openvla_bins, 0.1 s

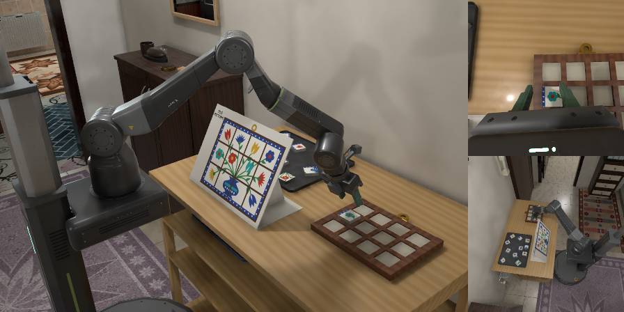R 358 130 1430, 43 64 64, 62 30 -72, 54. Base. Camera 854, -6 -89 -45

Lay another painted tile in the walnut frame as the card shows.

129 116 144 127 113 118 139 128 128 128
